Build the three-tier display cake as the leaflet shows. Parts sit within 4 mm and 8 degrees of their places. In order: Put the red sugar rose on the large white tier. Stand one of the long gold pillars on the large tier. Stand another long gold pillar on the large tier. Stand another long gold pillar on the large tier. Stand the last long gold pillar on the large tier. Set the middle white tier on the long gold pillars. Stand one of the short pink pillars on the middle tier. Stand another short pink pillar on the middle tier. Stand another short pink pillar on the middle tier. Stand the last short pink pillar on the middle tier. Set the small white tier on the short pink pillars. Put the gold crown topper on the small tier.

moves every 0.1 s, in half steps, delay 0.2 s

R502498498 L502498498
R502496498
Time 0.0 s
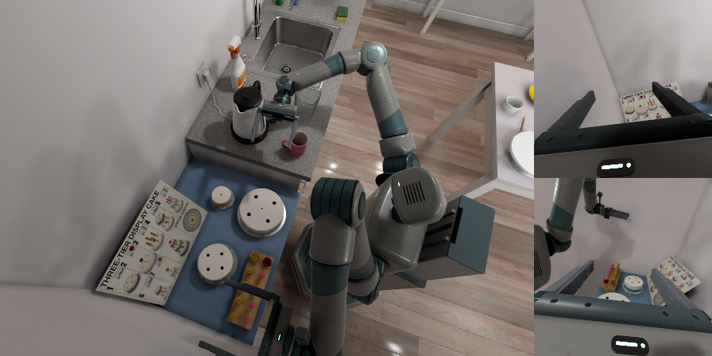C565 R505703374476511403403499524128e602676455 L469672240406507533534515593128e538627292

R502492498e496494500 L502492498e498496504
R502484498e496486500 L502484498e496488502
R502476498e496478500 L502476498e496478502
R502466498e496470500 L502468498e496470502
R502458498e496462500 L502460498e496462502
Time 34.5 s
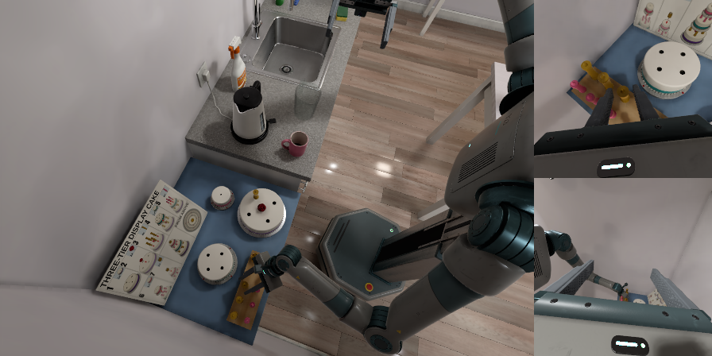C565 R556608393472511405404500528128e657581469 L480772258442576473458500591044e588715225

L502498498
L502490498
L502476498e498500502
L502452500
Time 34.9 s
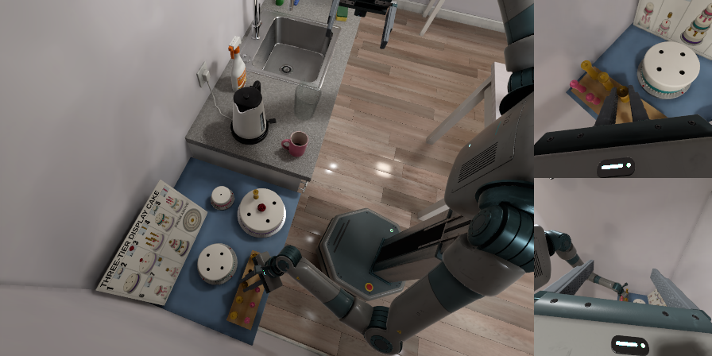C565 R556608393472511405404500528128e657581469 L480772258442577474458500591024e588715225

L502428500
L502414516498504502500
L503414546500510500500
L504426578500518500500e468498521
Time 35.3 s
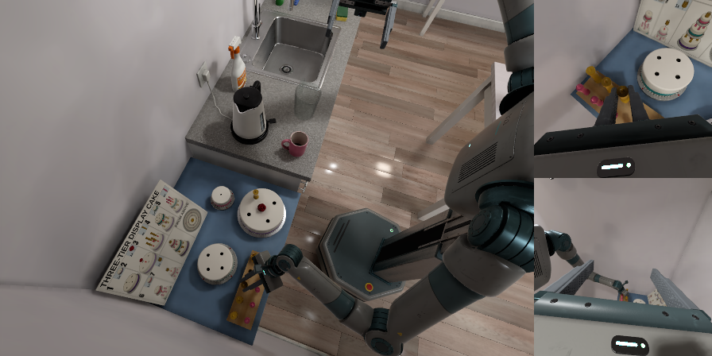C565 R556608393472511405404500528128e657580470 L480764258441577474458500591024e588714224

L504442604500522500500e465506539
L505460620500524500500e465512551
L505468628500526500500e463512559
L505474630500526500500e465512563
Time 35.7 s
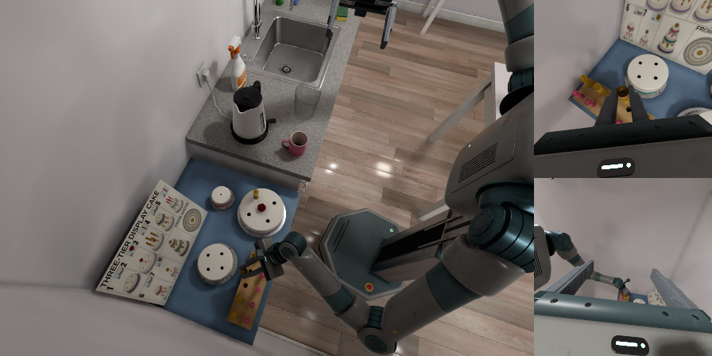C565 R556608393472511405404500528128e657581469 L481752274439577480469500595024e582714228

L505478630500526500500e468512567
L505482628500526502500e468512569
L505484628500526502500
L505488626502524500500
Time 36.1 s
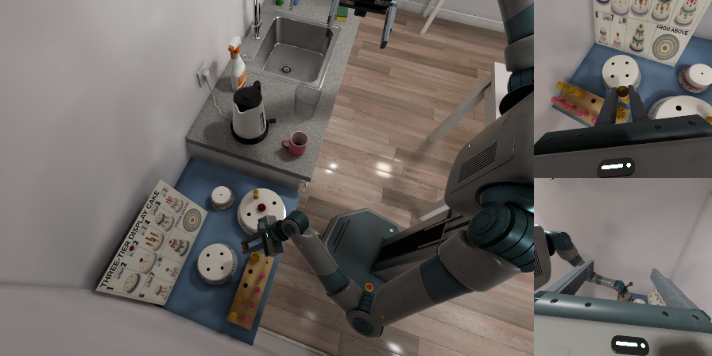C565 R556608393472511405404500528128e657580469 L481748293437577488482500598024e577715235

L505490624502524500500
L505496620502524500500
L507502616500524500500e482506568
L506510598500520500500
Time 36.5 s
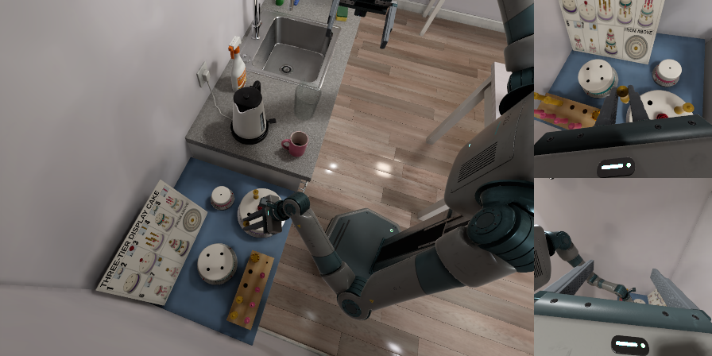C565 R556608393472511405404500528128e657581469 L481747314435576497496500600024e572717247

L506518570500516500500
L503518540
L502512518
hold
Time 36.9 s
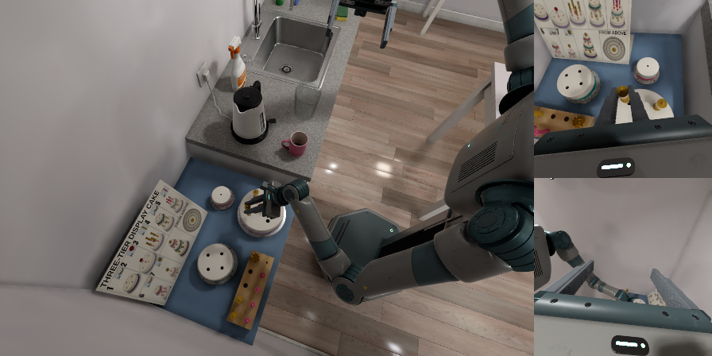C565 R556608393472511405404500528128e657580469 L482749330436576504507501600024e570718256

L502500500502502500500
hold
hold
L502510496
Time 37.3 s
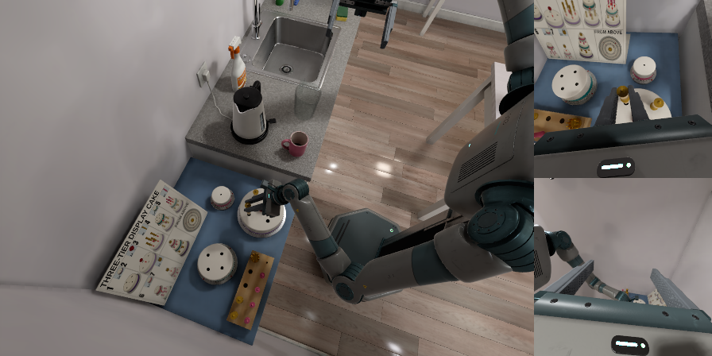C565 R556608393472511405404499528128e657580470 L482750331436576505508500600024e570718257

L502522496
L502534496
L502542498
L504550498
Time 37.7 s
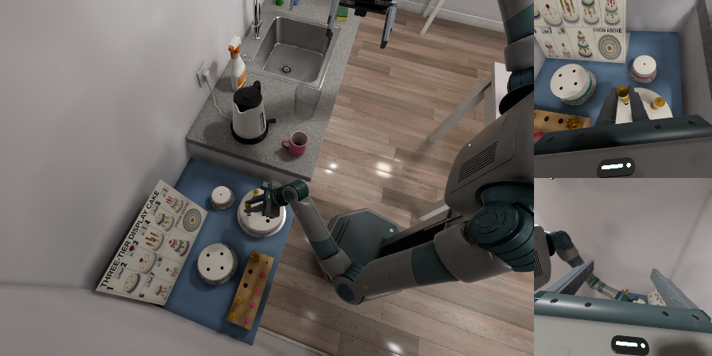C565 R556608393472511405404500528128e657580470 L482753331436576506508500600024e570718257

L502554500
L502550500
L502538500
L502522498
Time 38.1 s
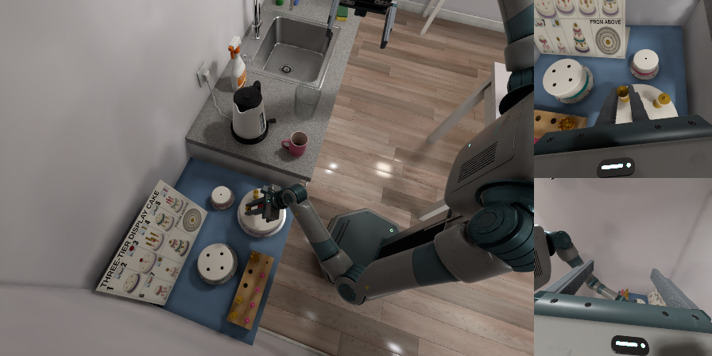C565 R556608393472511405404500528128e657580470 L482762331436576506508500600024e573720257

hold
L502502498
hold
hold
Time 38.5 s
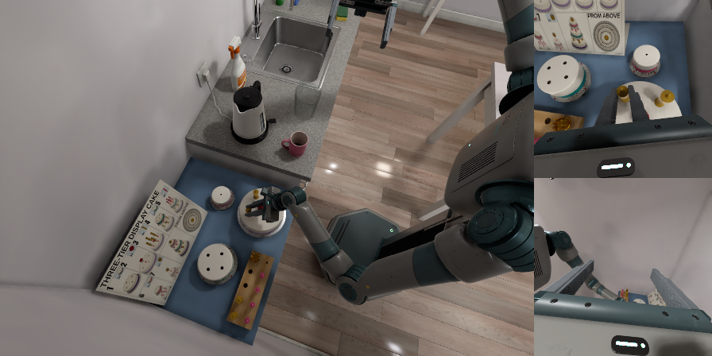C565 R556608393472511405404500528128e657580470 L482765331436576506509500600024e574720257

hold
L502498500500500500521
hold
hold
L502498498
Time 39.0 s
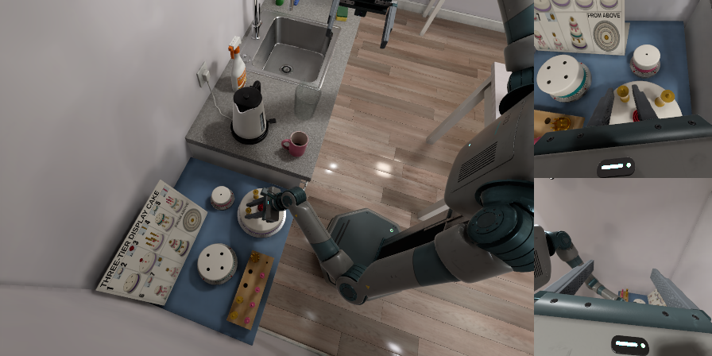C565 R556608393472511405404500528128e657580469 L482765331436576506509500600045e574720257

L504494498e504504508
L506486498
L514470498
L522450498
L526434479500496500500
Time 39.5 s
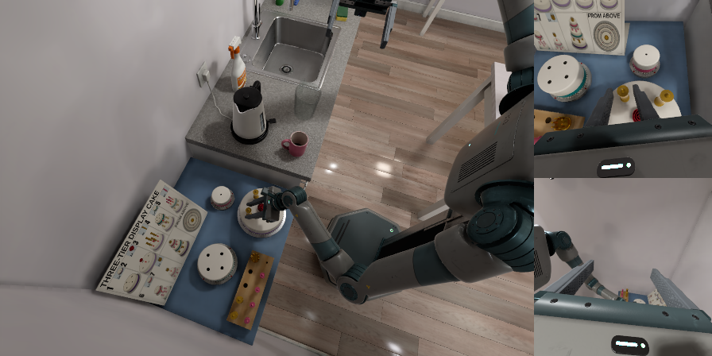C565 R556608393472511405404500528128e657581469 L483764331436576506509500600045e574720257

L525424451500488500500
L518432414500480500500
L509452384500474500500e513494448
L503478366500470500500e523494439
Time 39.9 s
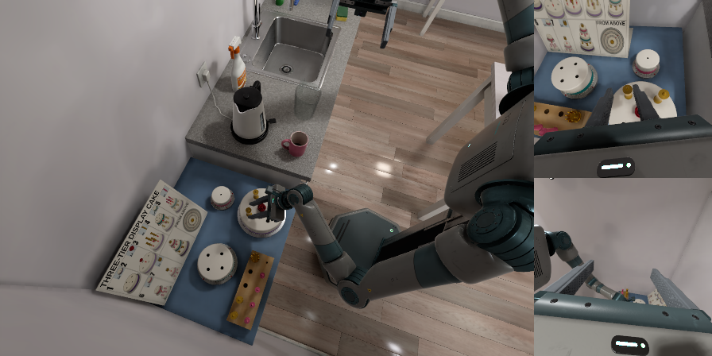C565 R556608393472511405404500528128e657581469 L487752324436576502503500600045e574719252

L499498358498470500500e529494435
L497508356498470500500e528490431
L495516354498472500500e528488429
L495520356500472500500e530486431
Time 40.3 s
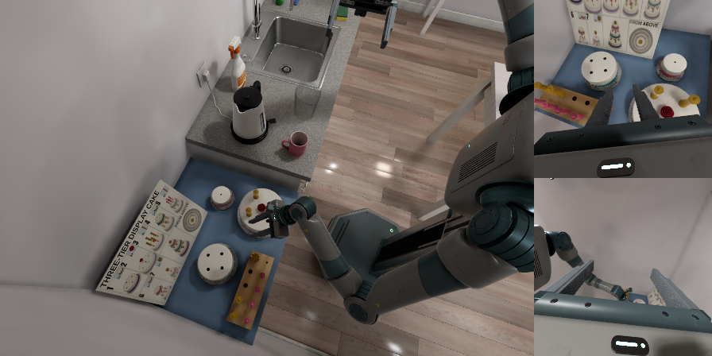C565 R556608393472511405404500528128e657580470 L487750305436577493489500599045e578719244

L495522358500472500500e531486435
L495522360500472500500e529484441
L497522362500474500500e527484445
L495522366500474500500e525482449
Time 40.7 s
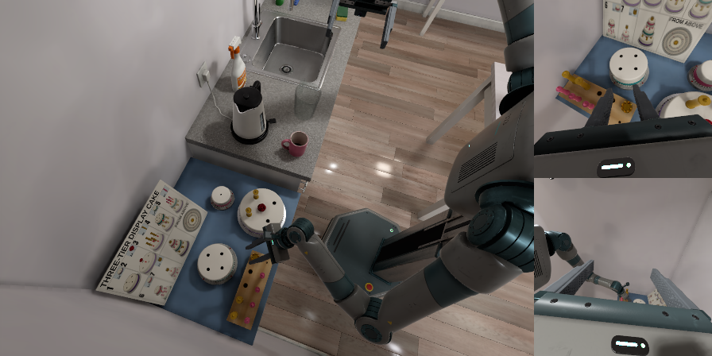C565 R556608393472511405404500528128e657581469 L486754281438577483473499596045e583716231

L495524370500476500500e523484455
L495520386498478500500
L496518410498482500500
L497512442
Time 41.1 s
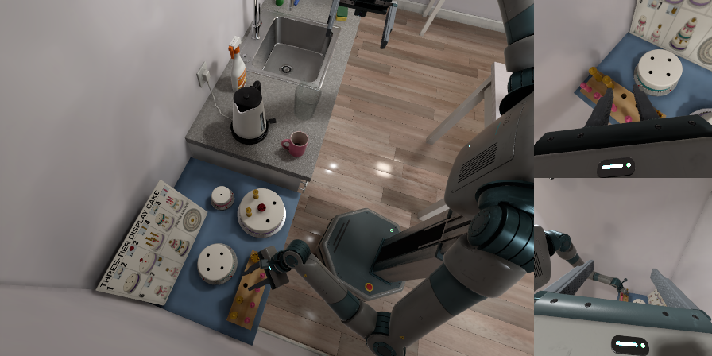C565 R556608393472511405404500528128e657581469 L485758259442577475459499591045e588713222

L499506470500494500500
hold
hold
hold
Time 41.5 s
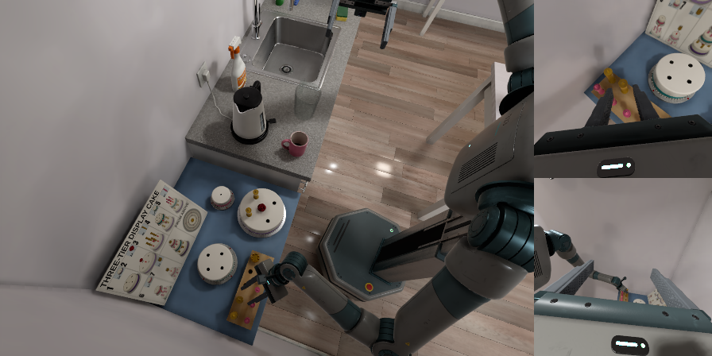C565 R556608393472511405404500528128e657581469 L484760249444577471453500588045e590712218

L494510494
L484524490
L470542485
L464550483
L466548483
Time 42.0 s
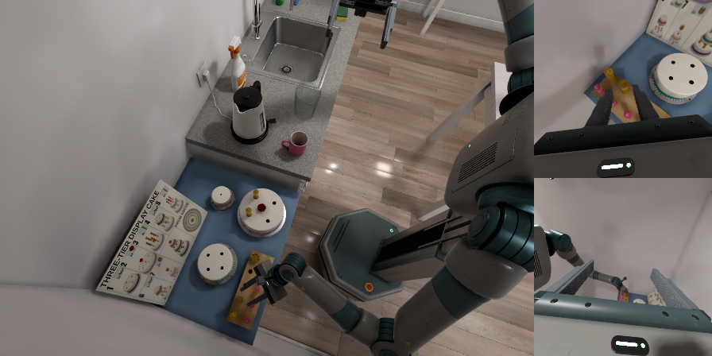C565 R556608393472511405404500528128e657581469 L483762248444577470453500588045e590712218

L474540485500500500500
L484524490
hold
hold
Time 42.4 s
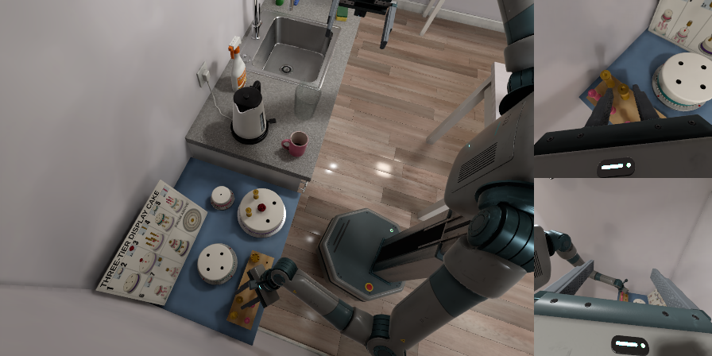C565 R555608393472511405404500528128e657581469 L477770245444577470453500588045e587712220

hold
hold
L502498500500500500470
hold
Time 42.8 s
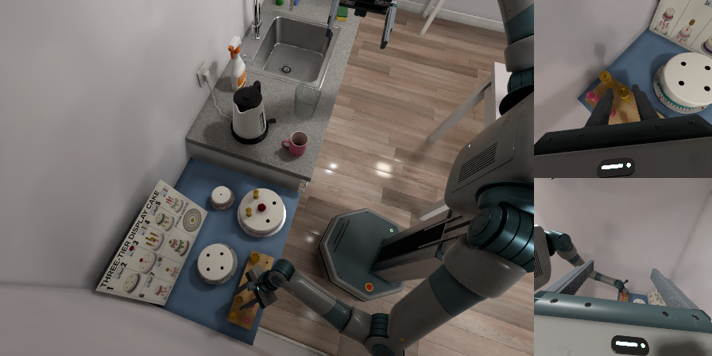C565 R556608393472511405404500528128e657581469 L476772245444577470453500588045e586712221

hold
hold
L502494500e500504508
L502482500
L502464500
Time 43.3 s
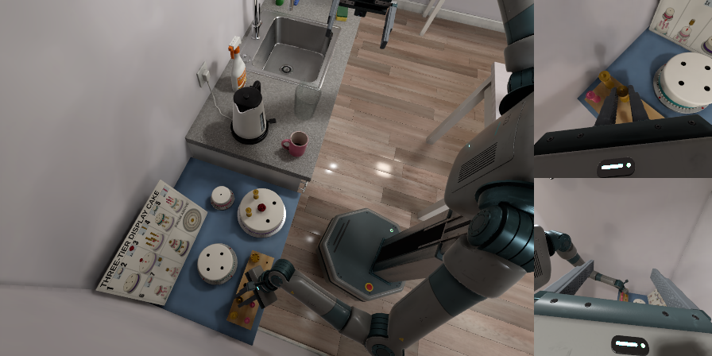C565 R556608393472511405404500528128e657581469 L476772245444577470453500588023e586712221

L502440500
L504420504500502500500
L511406528500508500500e486482482
L521406558500518500500e486486488
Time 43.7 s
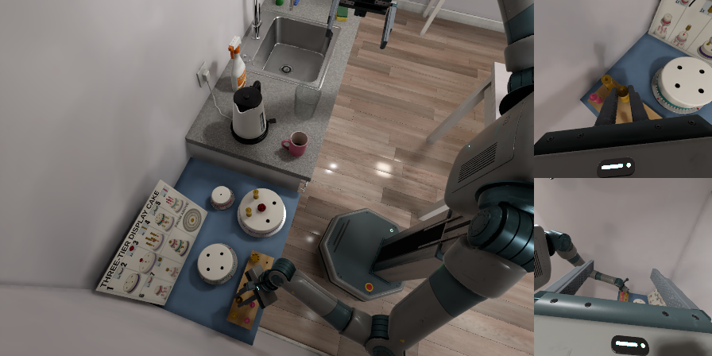C565 R555608393472511405404500528128e657581469 L476766245444577470453500588023e586711220

L532420591500526500500e488496502
L541440615500530500500
L545460631500532500500
L547472637500532500500e489518536
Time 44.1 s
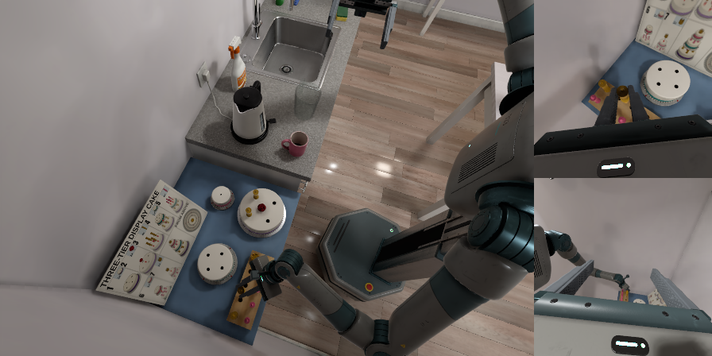C565 R556608393472511405404500528128e657581469 L480750258441577478465500594023e584709217

L549480639500532500500e489522544
L549484639500532500500e489524550
L551488641500532500500e489524554
L549490639502532500500e487524558
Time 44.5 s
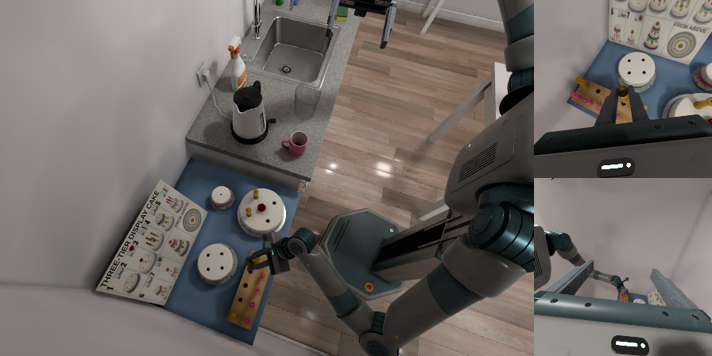C565 R556608393472511405404500528128e657581469 L487747278438577487480501598023e583711222

L551494639502532500500e487524562
L549496637502532500500e487524564
L549498635500530500500e488524568
L549498633500530500500e488522568
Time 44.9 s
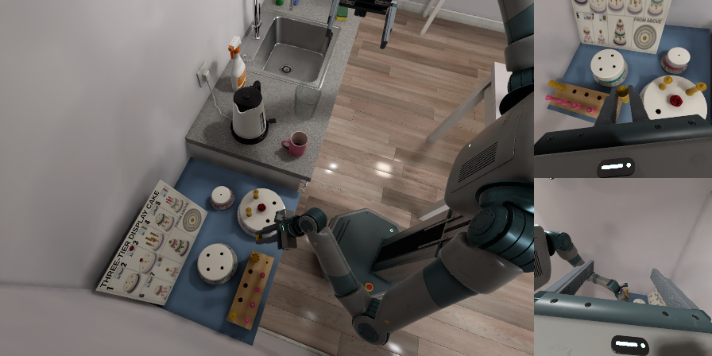C565 R556608393472511405404500528128e657580470 L495746301436577499498500600023e581715231

L547500629500530500500e488520568
L547502627502530500500e490518568
L547510621502528500500e493516566
L545514615502528500500e495512562
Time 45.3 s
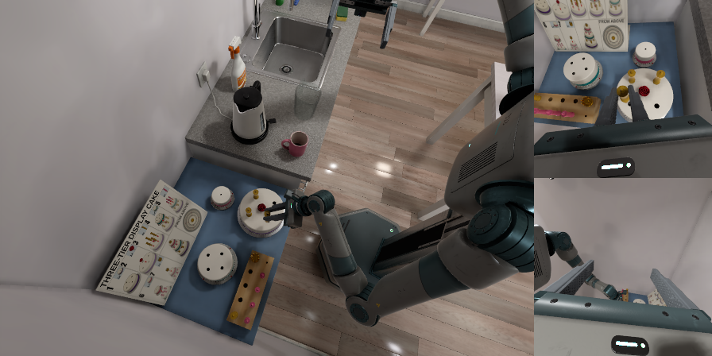C565 R556608393472511405404500528128e657581469 L503746324437577509516501599023e579719242

L536520591500524500500e499510548
L525522563500518500500
L515518534
hold
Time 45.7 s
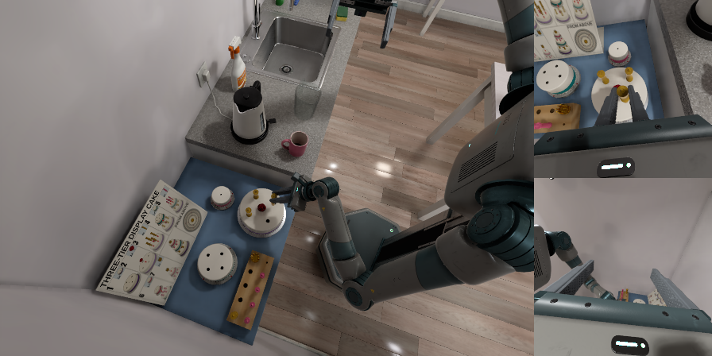C565 R556608393472511405404499528128e657580469 L509748342439577519530501595023e579722252

hold
L502500500
hold
hold
L502510498
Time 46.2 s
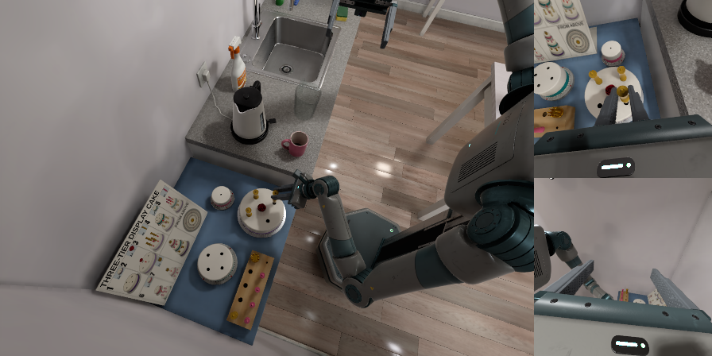C565 R556608393472511405404500528128e657581470 L510751345440577521533501594023e579722254

L504522496
L504534496
L504542496
L502550496
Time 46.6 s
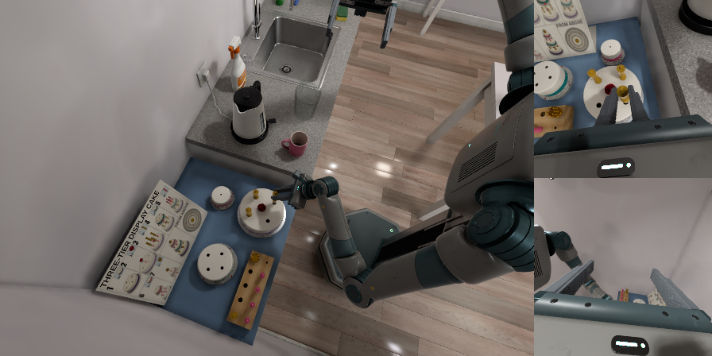C565 R556608393472511405404500528128e657581470 L511753345440577520533501594023e580722254

L502556496
L502550498
L502540500
hold
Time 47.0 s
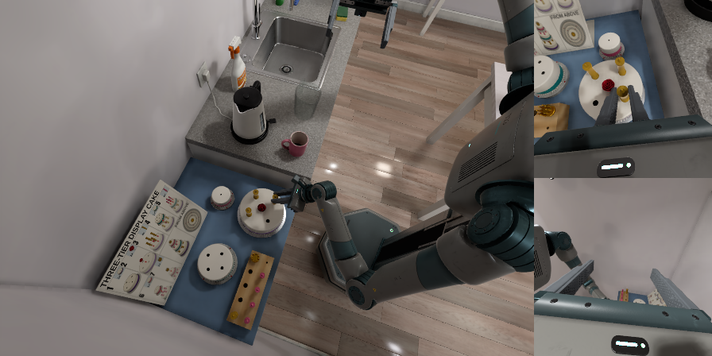C565 R556608393472511405404500528128e657581469 L511762345440577520533501594023e582723253

L502510498
hold
hold
L502502498500500500521
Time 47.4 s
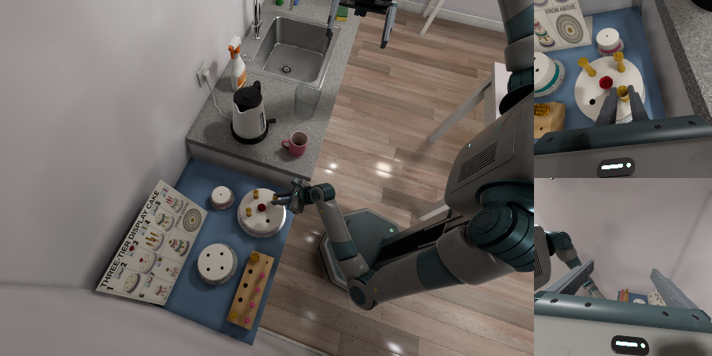C565 R556608393472511405404500528128e657580469 L511765345440577521533501594023e583723252

hold
hold
hold
L502494498
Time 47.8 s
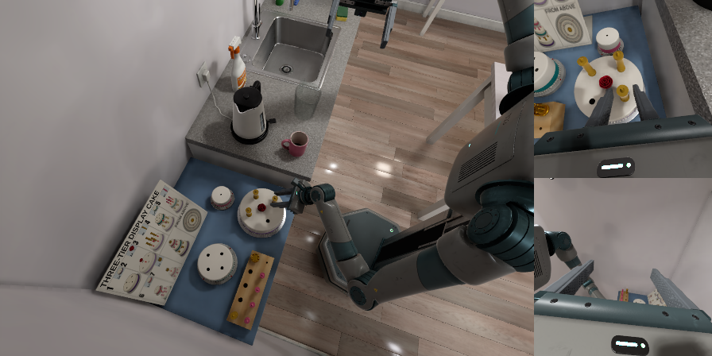C565 R556608393472511405404500528128e657581469 L511766345440577521533501594044e583724252

L504488496e502502504
L508478496e502502502
L518462494e502500498
L522444486e498498494
L513430460500492500500
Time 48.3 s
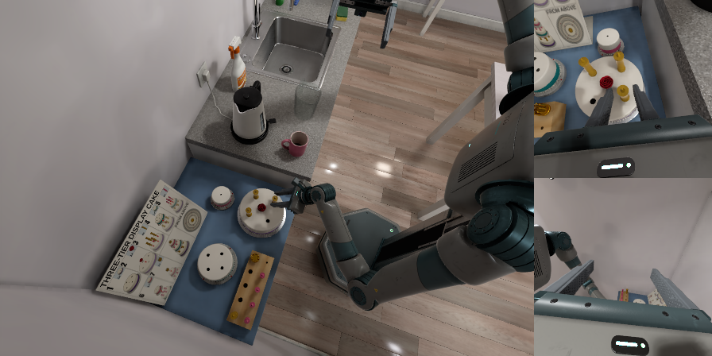C565 R556608393472511405404500528128e657581469 L511765344440577521533501594044e584724252

L500426430500482500500
L484442400500474500500
L471464381500470500500e503486446
L463484369500468500500e509484438
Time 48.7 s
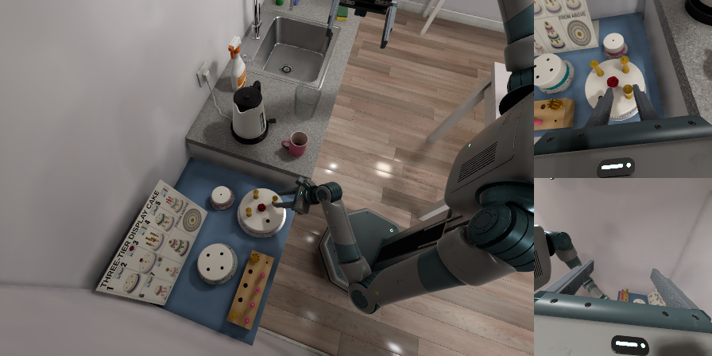C565 R556608393472511405404500528128e657581469 L513754339439577518529500596044e584723249

L459494365500468500500e513482436
L457502365500470500500e513480436
L457506367500470500500e513478438
L457510367500470500500e511476440
